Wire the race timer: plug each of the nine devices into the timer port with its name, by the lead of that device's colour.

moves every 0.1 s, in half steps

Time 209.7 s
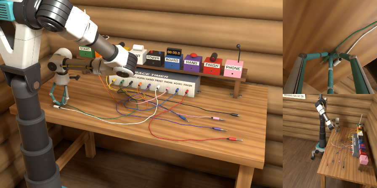C529 R384716614482598513476509403005t500486698i503504695m496505696e475636559

hold
Ri472482484m529477482
hold
Rm528476482
R498508495t500529488i474483485m526477484
R501498503t500526490i477485488m522478487
R503482511498504499500t500525491i480486489m520479488
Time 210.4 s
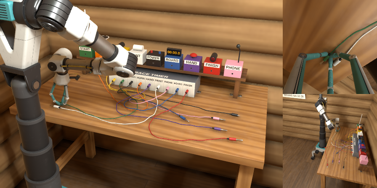C529 R384716614482598513476508403005t500485698i503504695m496505697e476636559

R508460524498514499500t500523492i482487491m518480490
R509438534500524500500t500519494i487489494m514482492
R511426540500534500500t501515496i492493497m508485495
R510422546500540500500i493493496m507485495
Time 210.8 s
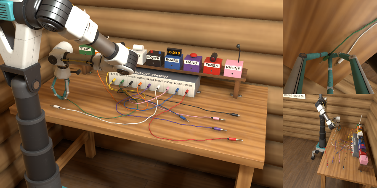C529 R386708619484598514464508407006t500484699i503504696m494505698e476634562

R508422549500544500500t501516495i493493496
R506424553500544500500
R506428557501546498500
R504430561501546498500i494493496m506486495
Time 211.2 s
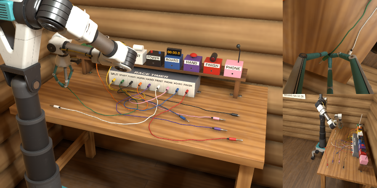C529 R388694629488598518441508420006t500484699i503504696m494504698e474632567

R501434566501546498500
R500438568502544501500
R502446573502544501500
R504452579503544499500t501517494i495493497m506486496
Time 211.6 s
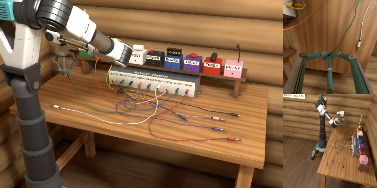C529 R390684641493597521421508439006t500484699i502503695m493504698e468630575

R503462585501546498500
R502472587501546498500
R504480588503546499500i496492497
R505488589503544499500
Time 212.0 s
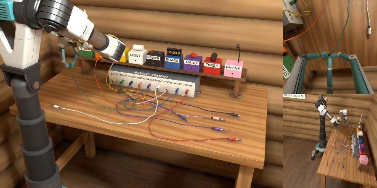C529 R391678657500597523407509464006t500484699i502504695m493504698e459628583

R507494590502544501500
R508498592502544501500
R510500593503544499500
R512502590503544499500
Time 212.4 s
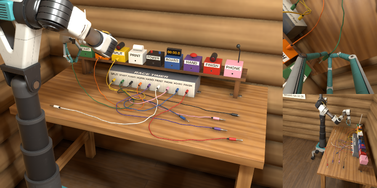C529 R394678673506597522401508490006t500484699i502503695m493504698e450624591

R513504586503542499500t501520493i493490496m508485495
R516506581503538499500t501522492i491488494m510483493
R517508567503528499500t501523491i489486493m513481492
R514508550t501521492
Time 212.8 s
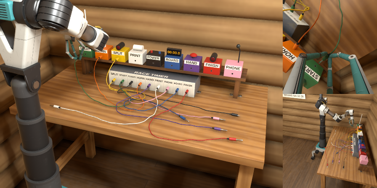C529 R397679688511597520401509513006t500484699i502503695m493504698e440620597

R507504529t501518494i493489495m508484495
Rt501515495i497491497m505488496
hold
Rt501517494
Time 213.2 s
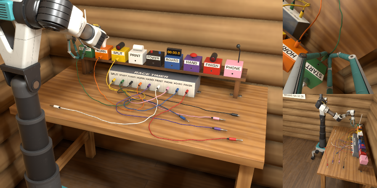C529 R398680692512597521402509516006t500483699i502503695m493503698e438618599

Rt500519494
hold
R498498499502502501500
R499498502504504500500
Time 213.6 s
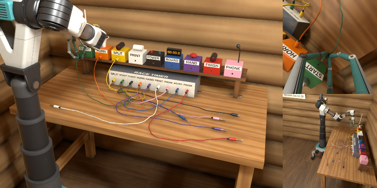C529 R398680692512597521402508516006t500484699i502503695m493504698e438619598

R497498505505504498500
R500498509t500518494i497490497m505489497
R501498512504502497500
R502498513
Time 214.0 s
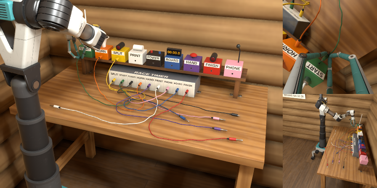C529 R399680693513596523402509518006t500484699i502503695m493504698e438618599

R502498513
hold
R500498504
hold
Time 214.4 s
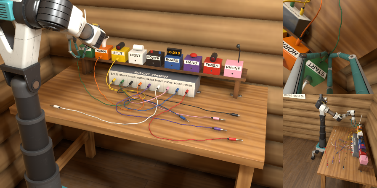C529 R399680695513596524402509518006t500484699i503503695m493504698e437618599

hold
hold
R500498504t500526490i488484491m514482491
R502498510t500532486i480480486m522478486
R504496514t500533486i480480486m522477486
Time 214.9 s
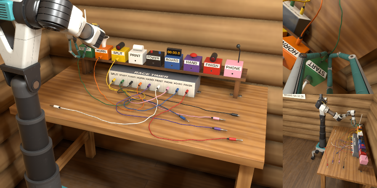C529 R400680696513596524402509518005t500484699i502502695m494504698e436617600

R505496516t500533485
R506496519t500537483i476477483m526474483
R507498522t500541480i472475479m530472479
R504498518503500499500t500544477i468473475m534469475
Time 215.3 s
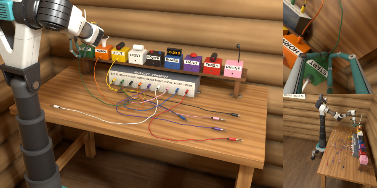C529 R401680698513596523402509518004t500485698i502502694m495504698e435616601

R507498522t501541480i467473475
R507498526505500498500m532469476
R507498529t500540481i464478476m542474470
R507500526505500498500
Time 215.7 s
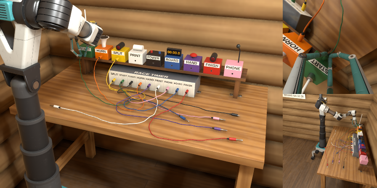C529 R402680700514596525402509519004t500485698i502502694m496504697e434615601

R504498522
R502498522
hold
hold
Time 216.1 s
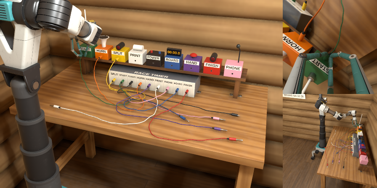C529 R402680701514596525402509519004t500485698i504503694m497505697e433614602

hold
hold
R499498511505496498500
R496498503508492497500
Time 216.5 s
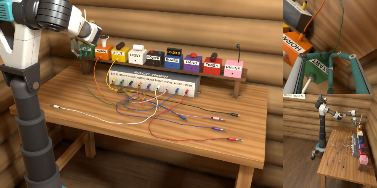C529 R402680701514595526402510519004t500485698i503503694m497505697e433614602

R495500493516488495500
R491502486520486492500t500530487i471482483m532479480
R491502486517488493500t500510497i490493496m512492495
Rt500499500i502500501m501500500
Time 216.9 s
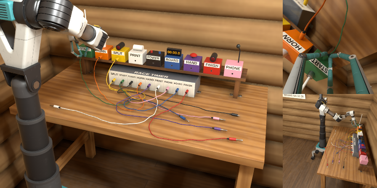C529 R402680700516592536402512513006t500484698i502504695m494505698e439619598

Rt500499500m501501500
Rt500499499i503501500m501501499
Rt500500499i503501500m500501499
Rt500496500i508504501m495503500
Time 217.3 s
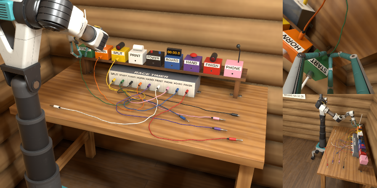C529 R401680700516592537401512512011t500481698i506505695m494507698e440620597

Rt500494501i510505503m489505501
Rt500493501i510505503m489504501
Rt500498501i507503503m492502501
Rt500502501i505502502
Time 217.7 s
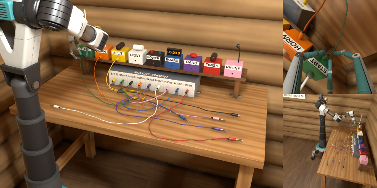C529 R401680700516592537401512512032t500475699i517511699m482511699e440620597

hold
hold
hold
R495486488t500498500i502501500m497502500
R490474477500498500500t500497500i504502500m496502500
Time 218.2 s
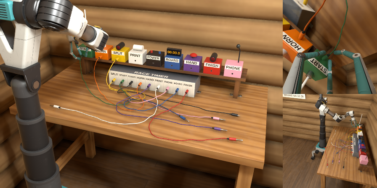C529 R401680699516592537401512512033t500477700i520511700m480511699e441620597

R484460458498490499500
R480458440498482499500
R478462421496472498500
R479474407495464497500
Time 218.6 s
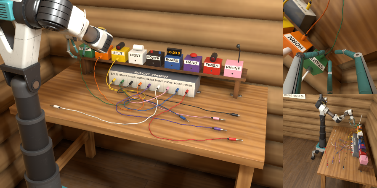C529 R398673690512592538401512503040t500474700i523513700m477513699e447622594

R481488399493458496500
R480502397492456498500
R482512398492456498500
R482518398493456496500
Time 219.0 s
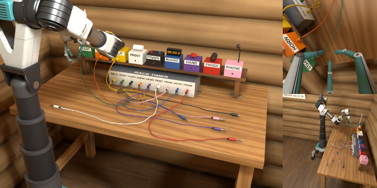C529 R394673672504593536404513477040t500474700i523513700m477513699e458625586

R481526399493456496500
R482530400493456496500
R483534403492456498500
R482538405492458498500
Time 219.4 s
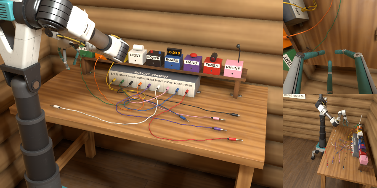C529 R391678654497594533414514451040t500474700i523513700m477513699e466628578

R482540405492458498500
R481540407493456496500
R482540405493456496500
R482540405493456496500
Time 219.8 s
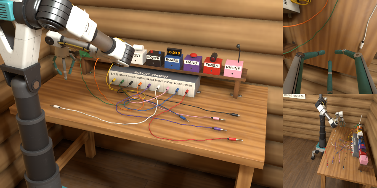C529 R388685637490596528430513430040t500474700i523513700m477513699e472630571

R482540405492456498500
R481542407492456498500
R481548411493456496500
R482552414495456497500
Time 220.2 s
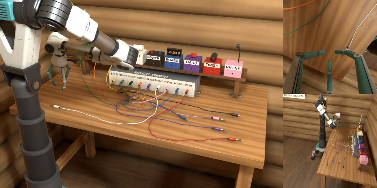C529 R385693620485597520452511413040t500474700i523513700m477513699e477631565

R485558422495458497500
R486560432494462499500
R489558449495470497500
R492548464496480498500
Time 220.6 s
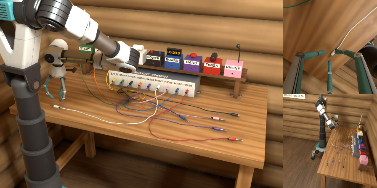C529 R382704607483598513474509404040t500474700i523513700m477513699e478632561

R492530480
hold
hold
hold
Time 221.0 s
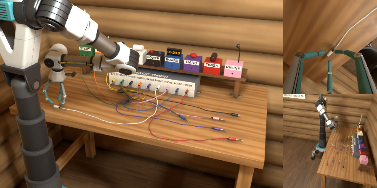C529 R382708605483598512478508403040t500474700i523513700m477513699e478633561

R499508497t500504500i497499500m502499500
R500520496t500506500i495497500m504498500
R502530496500502500500t500506500m504498500
R502532496i496498500m504498500
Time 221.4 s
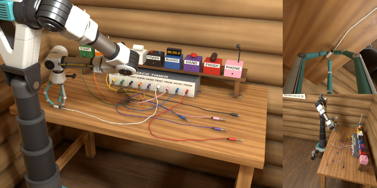C529 R382711604483598512477508403030t500480700i519511700m481511699e478634559

R501532498500502500500t500508498i491495498m508495498
R499528497t500500499i499499500m502499500
R497522496t500498500
R498518499
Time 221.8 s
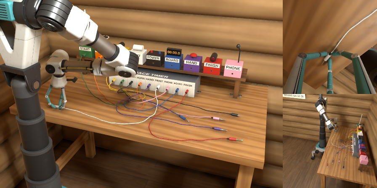C529 R383715604483598512477508403021t500482699i512507697m485509699e477635558

Rt500503501i500500503m503498501
R497514501i502501503
Rt500505500m504498500
Rt500505500i502500503m505497500
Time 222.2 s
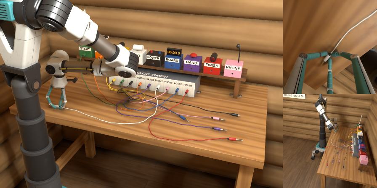C529 R383716605483598513477508403016t500483700i509506696m486508700e477635558

Rt500505500
Rt500501500m505497500
Rt500508497i498498500m509494496
Rt500520492i483490492m524486488
